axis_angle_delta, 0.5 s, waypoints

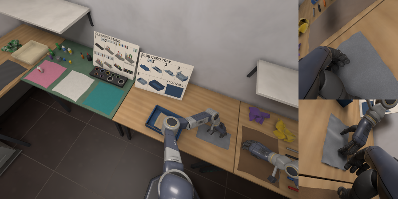R 455 -219 128, 27 -11 -96, 39 92 0, 39, tips 15 20 124, 21 74 125, 4 74 125, -13 75 122, -27 76 109. L 538 -48 15, -1 -1 -100, 1 100 -1, 79, tips 15 0 125, 21 -93 126, 4 -94 125, -13 -92 122, -27 -93 108. Base. Camera 61 334 1004, 48 15 -86, 37 -93 5

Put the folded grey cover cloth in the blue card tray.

right position: 0.0 0.0 0.0; gripper: 3.9; thumb: 0.0 0.0 0.0; index: 0.0 0.0 0.0; middle: 0.0 0.0 0.0; ring: 0.0 -0.1 0.0; little: 0.0 0.0 0.0
left position: -0.1 0.0 -0.4; rotation: 0.70 0.67 -0.24 0.3; gripper: 4.4; thumb: 0.1 -2.2 -0.1; index: -0.1 1.3 0.0; middle: 0.0 1.3 0.0; ring: 0.0 1.1 0.0; little: 0.0 1.0 0.1
base: 0.0 0.0 0.0
